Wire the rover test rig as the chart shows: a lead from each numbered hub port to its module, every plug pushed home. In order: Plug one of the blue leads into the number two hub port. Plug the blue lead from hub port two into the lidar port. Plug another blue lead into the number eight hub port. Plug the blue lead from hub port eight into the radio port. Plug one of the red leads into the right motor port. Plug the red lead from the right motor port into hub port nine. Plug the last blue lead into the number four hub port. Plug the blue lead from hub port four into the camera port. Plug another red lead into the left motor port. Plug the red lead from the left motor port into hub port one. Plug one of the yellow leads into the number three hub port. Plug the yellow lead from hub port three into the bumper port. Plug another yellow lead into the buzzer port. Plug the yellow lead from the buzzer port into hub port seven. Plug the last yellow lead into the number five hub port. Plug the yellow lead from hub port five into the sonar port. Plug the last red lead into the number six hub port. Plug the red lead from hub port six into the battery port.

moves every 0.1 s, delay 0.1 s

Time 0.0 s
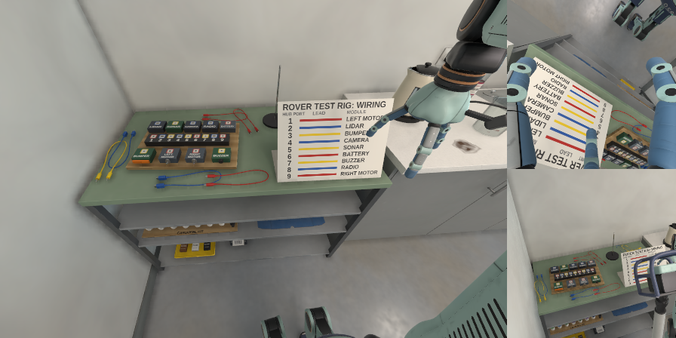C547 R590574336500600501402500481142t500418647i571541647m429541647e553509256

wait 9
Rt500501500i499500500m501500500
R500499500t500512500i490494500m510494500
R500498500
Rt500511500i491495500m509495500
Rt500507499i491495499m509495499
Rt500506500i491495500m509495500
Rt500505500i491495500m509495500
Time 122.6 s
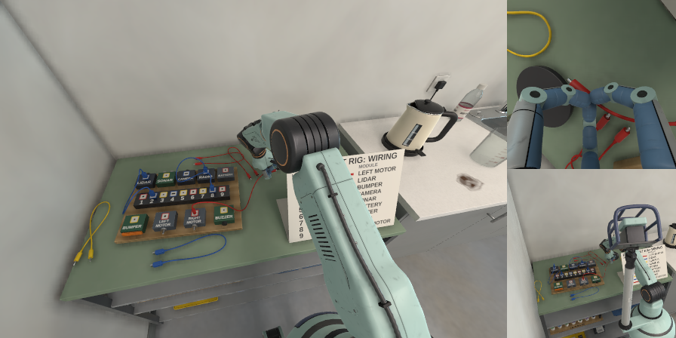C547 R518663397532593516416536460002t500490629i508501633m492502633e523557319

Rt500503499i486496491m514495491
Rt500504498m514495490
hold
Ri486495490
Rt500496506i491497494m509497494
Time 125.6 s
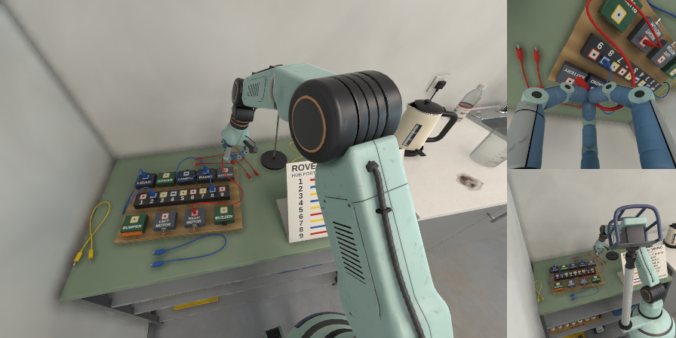C547 R474627375467594496407467483003t500487636i508500634m493501633e527535303

R473547486494503508500
R483541490496502505500
R494530497
R500521499
R501516499
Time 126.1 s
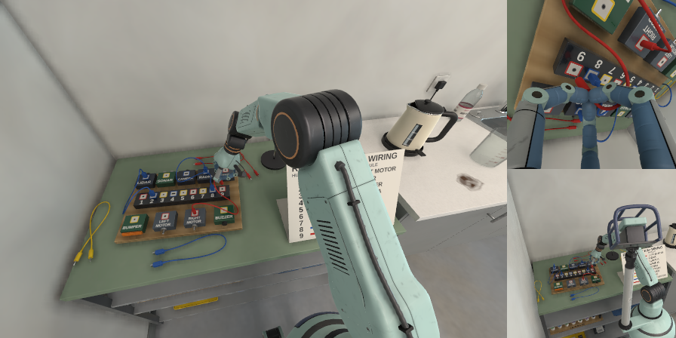C547 R466645371460591492409459488003t500488635i508500634m493501633e523542308

R500509500
hold
hold
hold
R501503502497499508500
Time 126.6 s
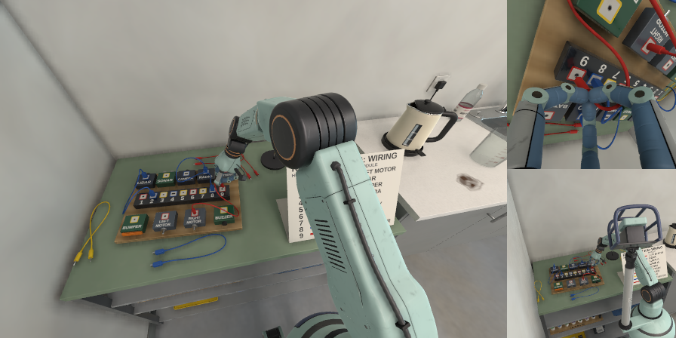C547 R466649371460591492409459488003t500488635i508500634m493501633e522544310

R502505504494499514500
R502505504496499510500
R501504501
R499504499
R499505499
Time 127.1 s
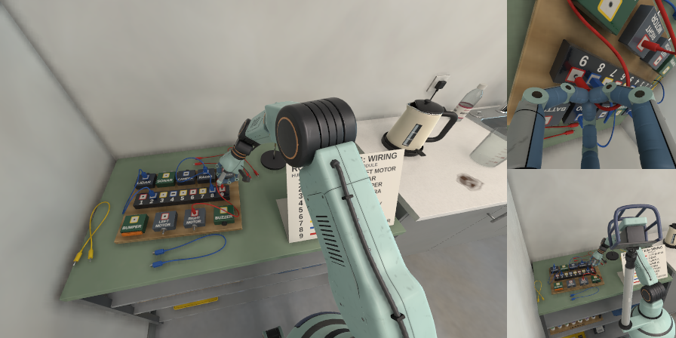C547 R467651372448585486416447489003t500488635i508500634m493501633e525548314

R500505500
R501505500
hold
hold
hold
R499502500501500494500
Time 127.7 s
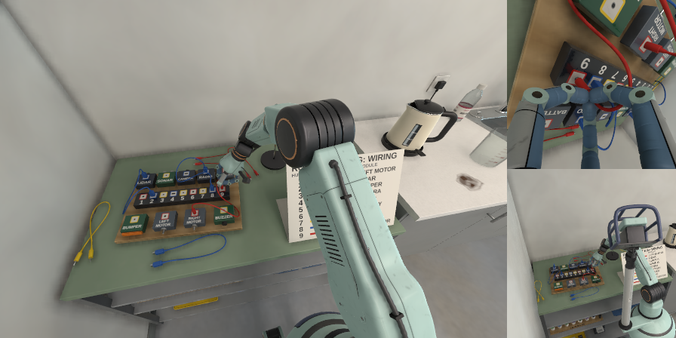C547 R467652372448584486416447489003t500488635i508500634m493501633e525549314

R499502500502499487500
R499502500502499485500
R500502501502499486500t500498502
R500504501501499491500
R500507500501500496500
